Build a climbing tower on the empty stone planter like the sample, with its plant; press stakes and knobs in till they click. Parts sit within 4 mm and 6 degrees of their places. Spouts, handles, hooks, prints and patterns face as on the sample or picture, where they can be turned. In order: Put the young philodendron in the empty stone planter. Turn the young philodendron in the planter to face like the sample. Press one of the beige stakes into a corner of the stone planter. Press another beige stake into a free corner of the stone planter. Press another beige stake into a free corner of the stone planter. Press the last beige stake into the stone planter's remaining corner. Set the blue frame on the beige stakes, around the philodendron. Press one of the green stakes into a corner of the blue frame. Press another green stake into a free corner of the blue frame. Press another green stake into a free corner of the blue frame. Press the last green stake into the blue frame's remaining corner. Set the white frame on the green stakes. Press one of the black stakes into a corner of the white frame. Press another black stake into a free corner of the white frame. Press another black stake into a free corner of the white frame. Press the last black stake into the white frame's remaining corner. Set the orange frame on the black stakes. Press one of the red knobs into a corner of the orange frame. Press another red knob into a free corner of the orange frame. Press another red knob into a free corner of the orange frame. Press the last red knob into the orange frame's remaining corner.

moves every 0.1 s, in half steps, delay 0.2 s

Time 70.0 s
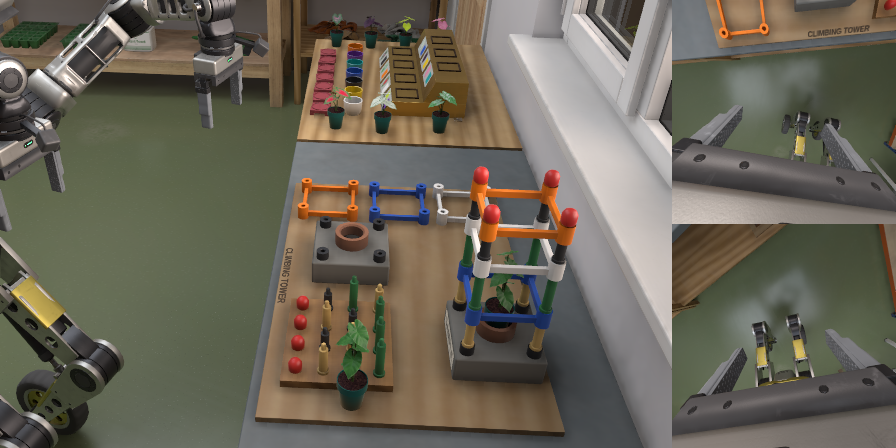C534 R384645474500600500465500406110e339602420 L446644562500600500465500406110e395608609

hold
R500496500 L500496500
R500482500e500482500 L500484500e500482500
R500466500e500464500 L500466500e500464500
R500454500e500456500 L500454500e500456500
R500448500e499456502 L500446500e500456496
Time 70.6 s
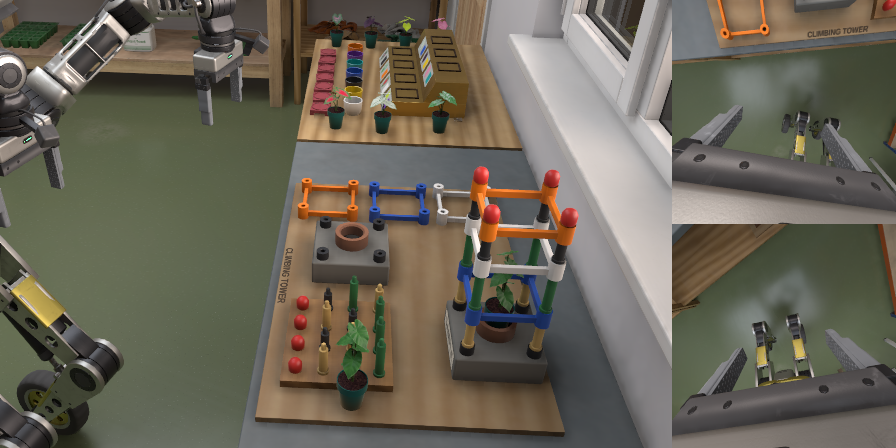C534 R385642474500600500465500406110e339601420 L446641562500600500465500406110e395606609

R500452500e499458502 L500452500e499458497
R500462500e500460500 L500462500e500460500
R500462500e500460500 L500462500e500460500
R500462500e500462500 L500462500e500460500
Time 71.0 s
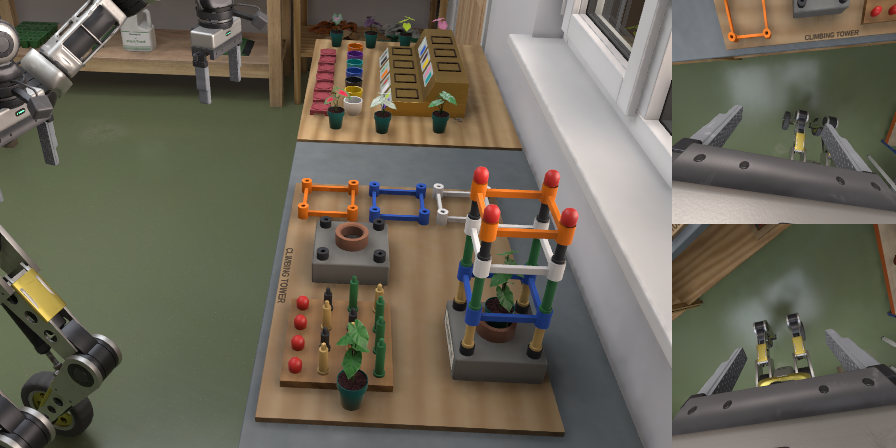C534 R384631474500600500465500406110e338591420 L446631562500600500465500406110e395597609

R500462500e500462500 L500462500e500462500
R500468500e501464498 L500468500e501464503
R500482500e502472496 L500482500e502472505
hold
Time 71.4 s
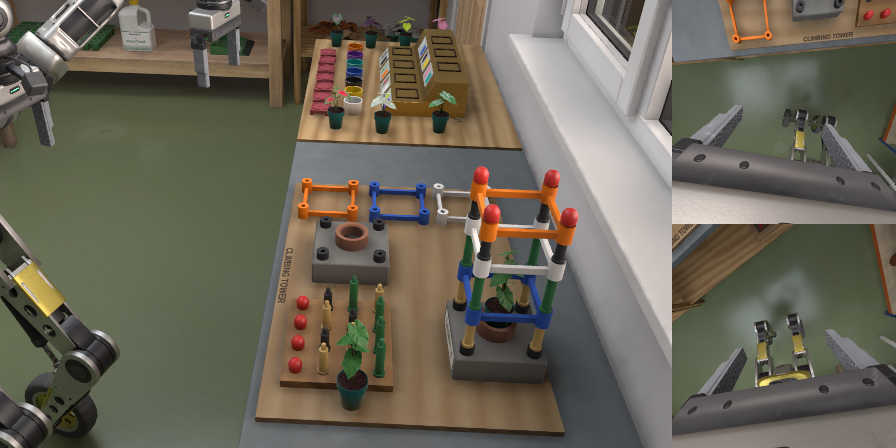C534 R385623474500600500465500406110e338583420 L446622562500600500465500406110e395588609

hold
hold
hold
hold
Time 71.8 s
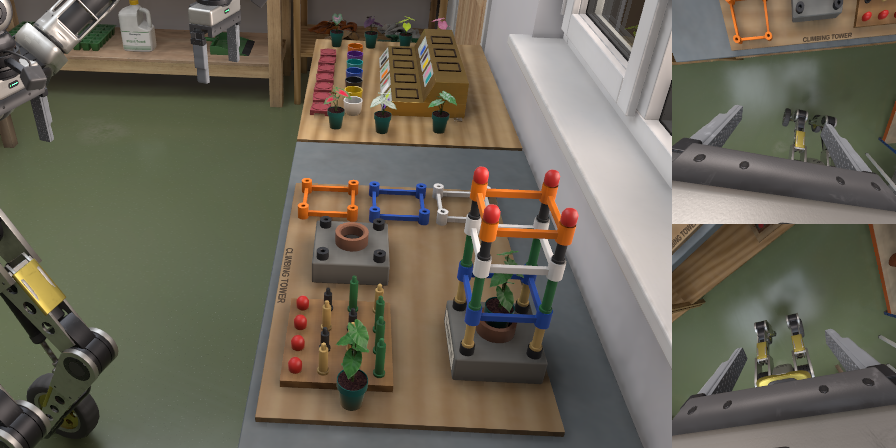C534 R385622474500600500465500406110e339579419 L446621562500600500465500406110e395585609

B501500503
B503500510
B506500519
B509500529
R502500501 L501500503 B513500539
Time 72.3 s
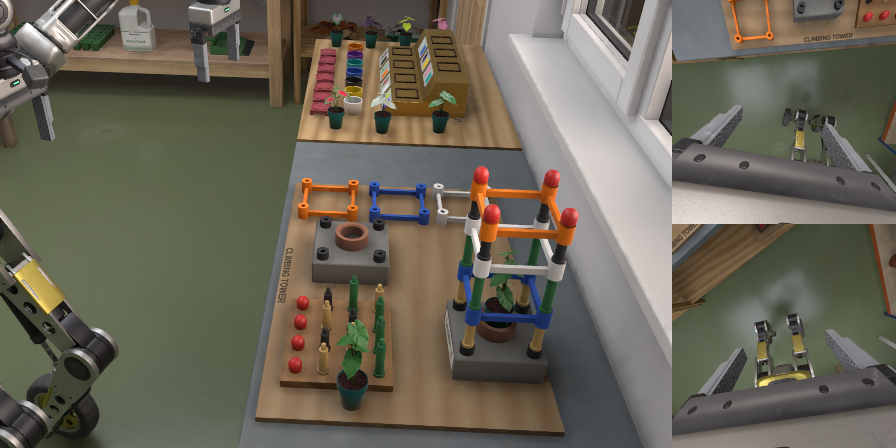C534 R386621474500600500466500406110e341579420 L446621563500600500466500406110e394585610

B516501547
B518501555
R501500503 B519501561
B521501567
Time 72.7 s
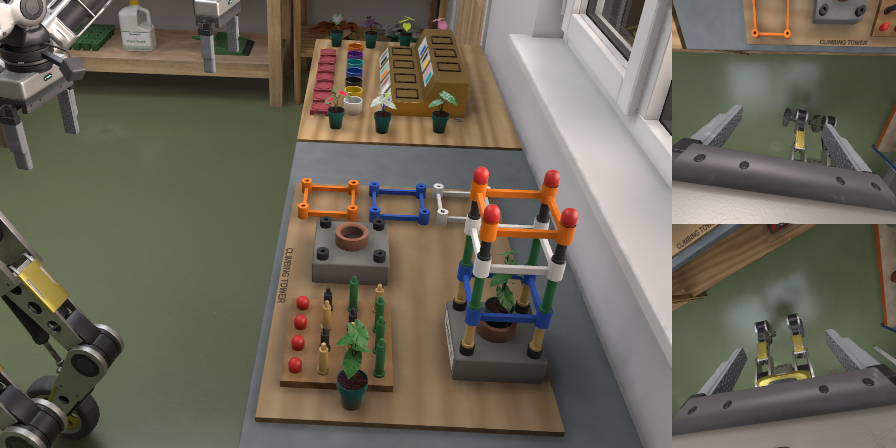C534 R396621481500600500477500403110e357579422 L446621576500600500477500403110e389585617

L499500502 B523502572
B525502576
B525502579
B525502580
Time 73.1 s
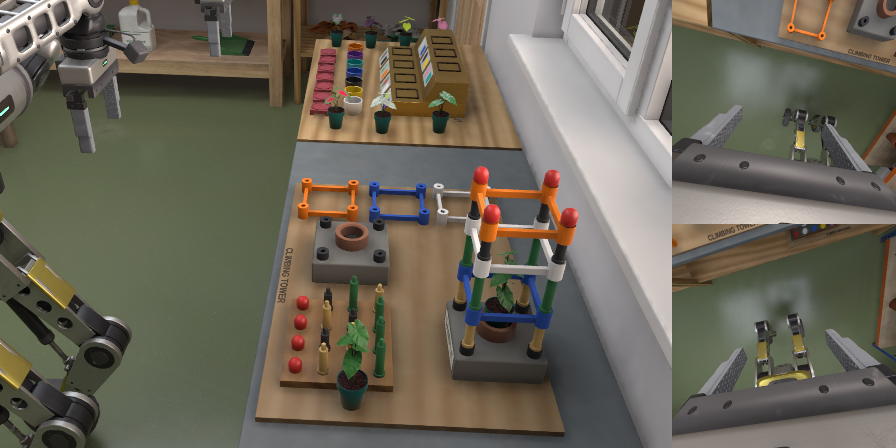C534 R412621496500600500497500400110e386579430 L441621599500600500497500400110e378585628

B525502580
B525502579
B525502577
B524501573
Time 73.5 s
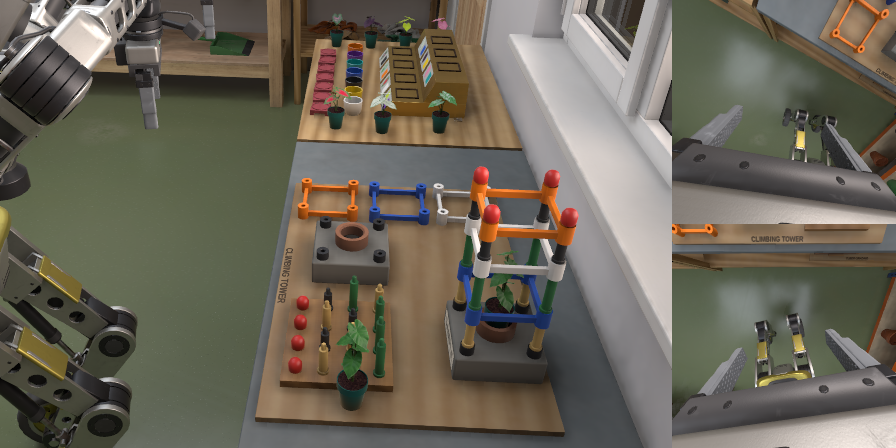C534 R426621517500600500521500402110e417579447 L430621625500600500522500402110e362585637

B522501568
B519501562
B517501556
B515501548
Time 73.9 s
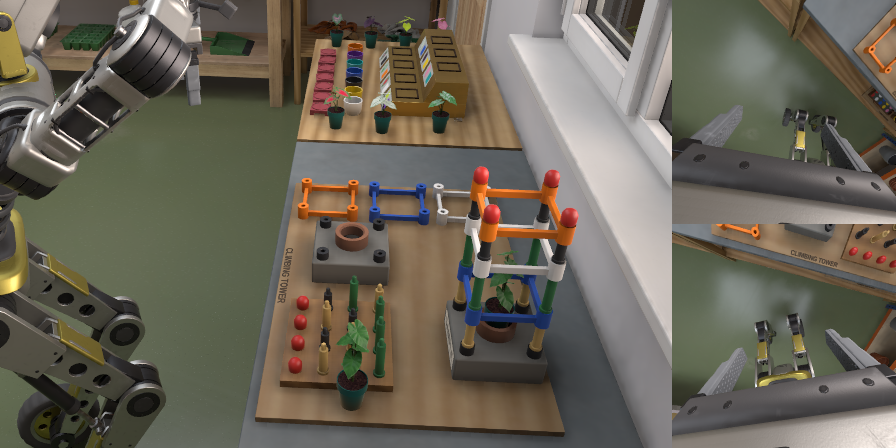C534 R436622540500600500542500409110e442579469 L415621646500600500543500410110e345585642

L501500498 B513501540
B510500531
L501498498 B507500522
B504500512
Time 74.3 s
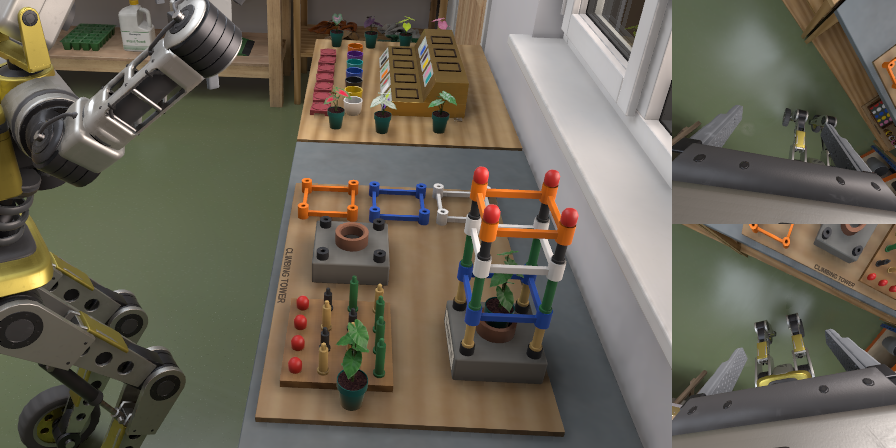C534 R438621556500600500556500417110e455579487 L402621658500600500556500417110e334585643

R502500496 L503500499 B503500500
B508500487
R501500498 B517499472
B527499458
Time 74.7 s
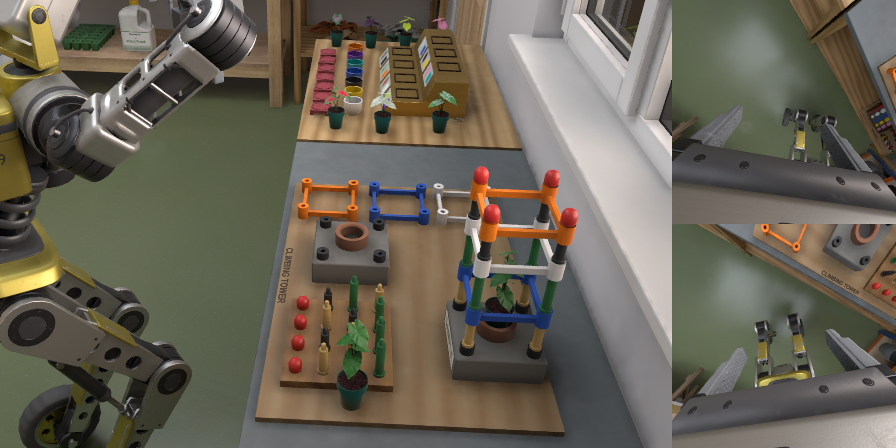C534 R439621560500600500559500419110e459579492 L399621660500600500559500419110e331585644

L504502500 B535499446
R503500499 L504500500 B541498437
B545497431
L504500497 B546497429
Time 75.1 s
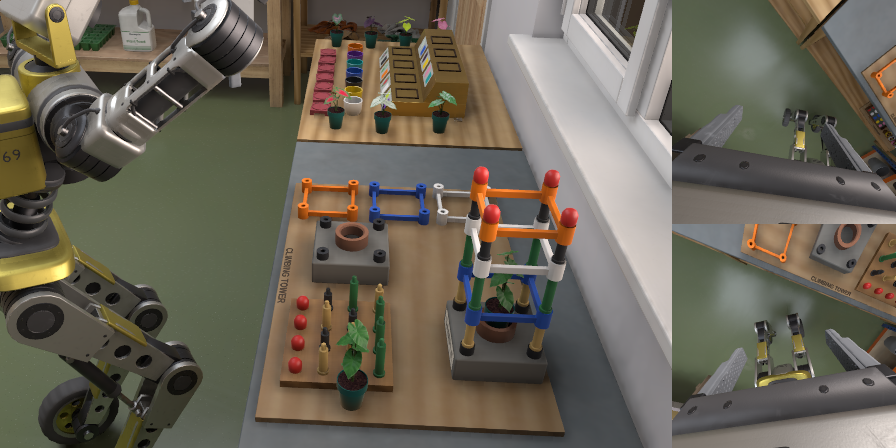C534 R450621556500600500549500413110e463579487 L423621660500600500549500413110e354585652

B545497430
B542497435
B536498443
B529499453
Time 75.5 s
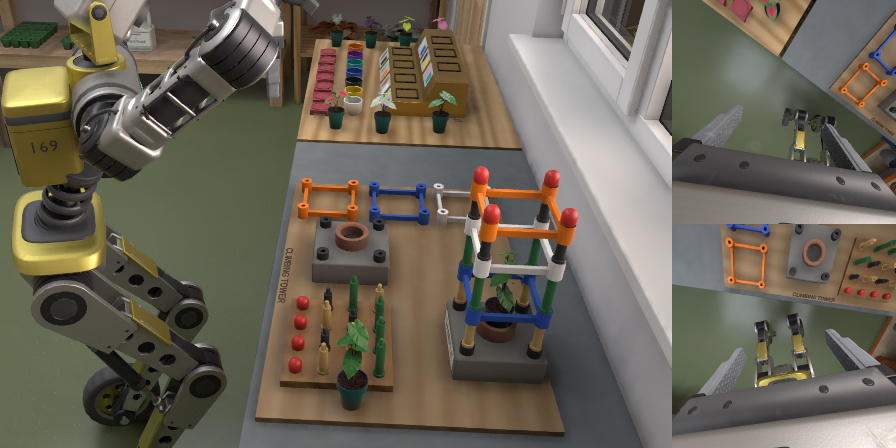C534 R472621546500600500529500404110e468579475 L467621654500600500530500405110e398585660

L495498502 B521499466
B512499481
hold
L496498503
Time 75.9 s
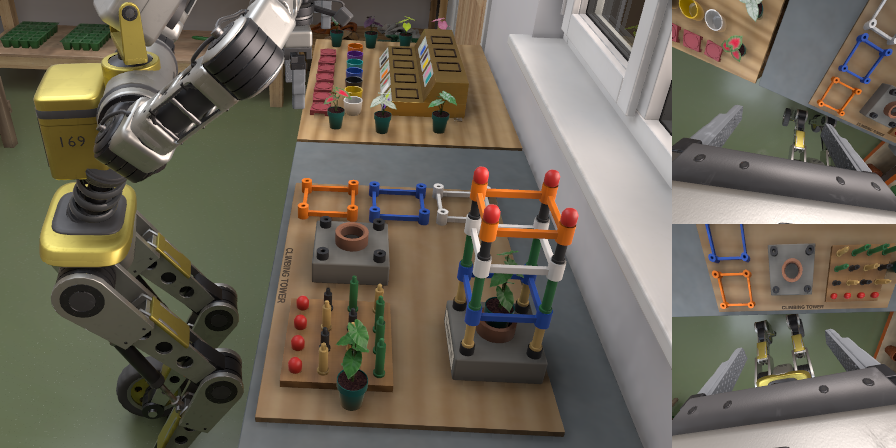C534 R484621536500600500515500401110e470579467 L495621643500600500515500401110e428585660

L496500503
R501500503
hold
R500500500
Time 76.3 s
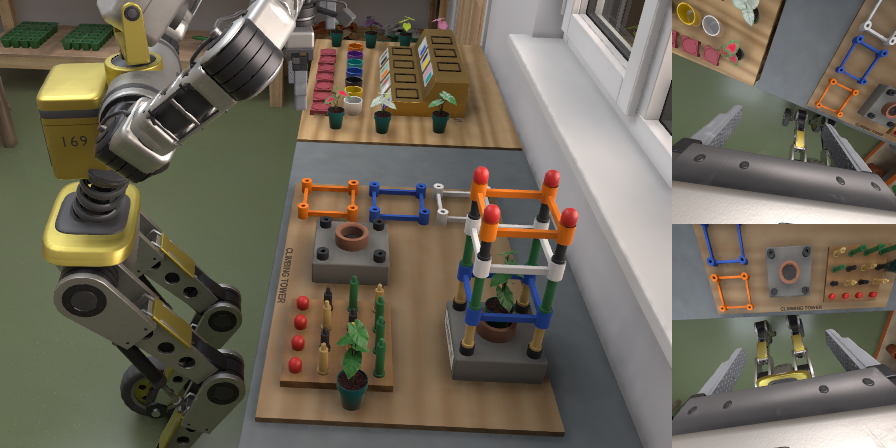C534 R484621536500600500514500401110e470579466 L496621643500600500514500401110e429585660

hold
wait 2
R503504490500508500500 L508514488
R504508479500516500500 L517530475500500500484
R506512467499524502500 L526546457
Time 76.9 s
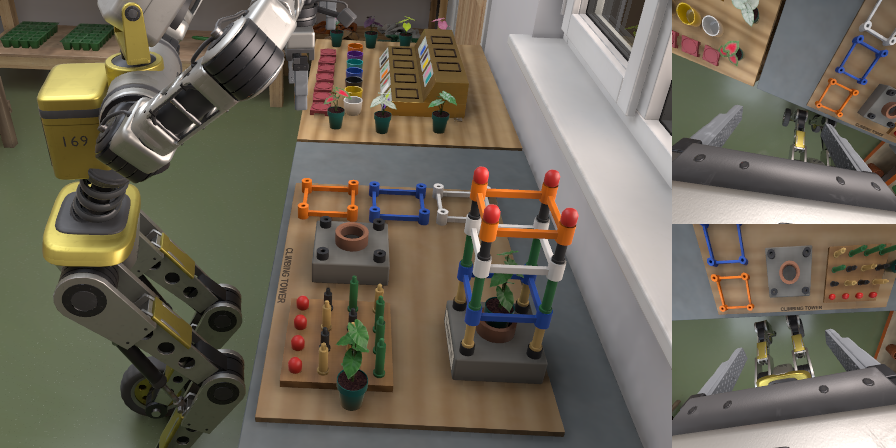C534 R485621536500600500513500401110e471579466 L497621643500600500514500401110e429585660

R507514459499532502500 L533558447500500500466e539516493
R509516451501536503500 L539566441e546520490
R510518449501536503492 L540570439500500500474
R508518448501536503500 L540570439
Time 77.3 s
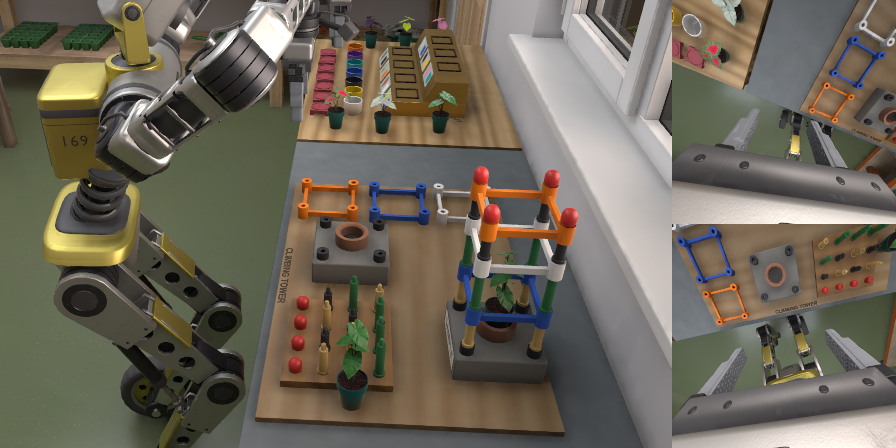C534 R486624528499600500493500400110e469581461 L503632633500600500514500401067e435587658

R507516450500536504491 L540570439498500499489
R508518448500536504500e478518460 L540570439
R510518449502536505494e476520459 L540570439
R509518446502536505500e476526459 L540570439
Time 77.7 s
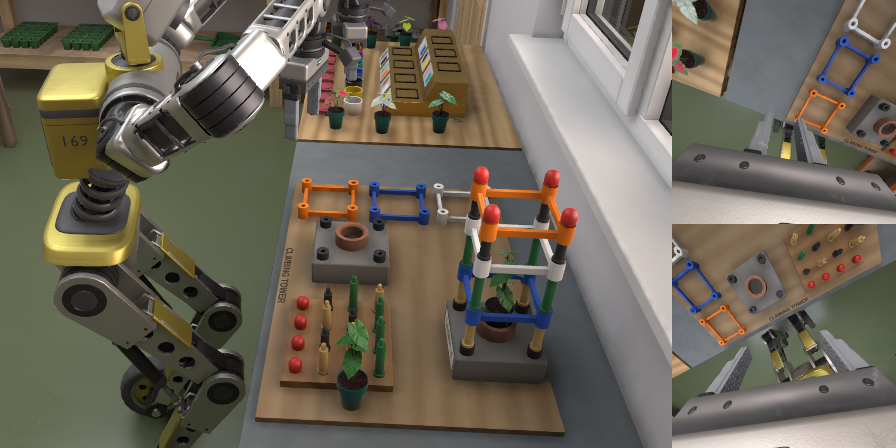C534 R488628517496600501466500406096e465586451 L512648619500600500515500401030e446590653

R509520446502536505493 L540570439
R509520446503536504500 L540568439e553524448
R510520445504536504494 L540568439
R511520443505536507500 L537566440
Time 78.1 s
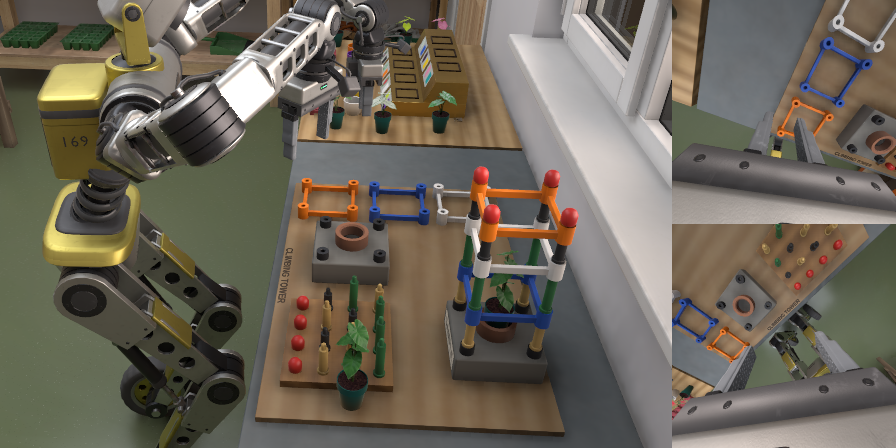C534 R490632505493600505441500419083e460591442 L520663606500600500515500401030e458595644

R510520445505536507493 L534560446
R510520445506536505500 L527546460
R509520442508536506494 L518530473
R512522441510534507500 L509514487
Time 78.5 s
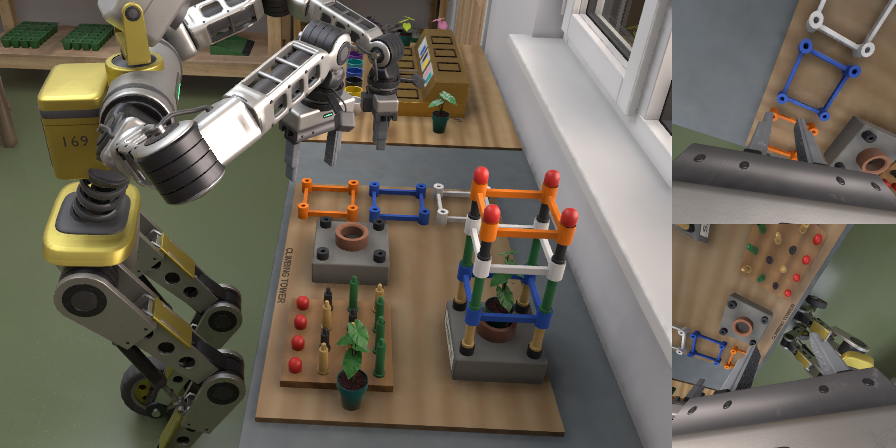C534 R492637493491599511421500438070e454600433 L528677594500600500515500401030e469603633

R512522441511534505500
R513522439511534505500
R514522437512534504500
R514524437514534503500
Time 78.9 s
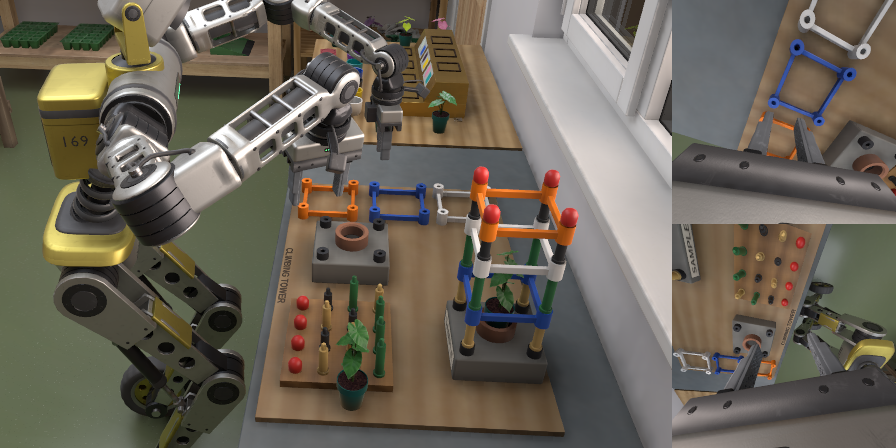C534 R495642480491597522408500461064e447611426 L530680591500600500515500401030e471606629

R514524437514532503500
R516524437516532504500
R516526437517532502500
R516526434518532500500
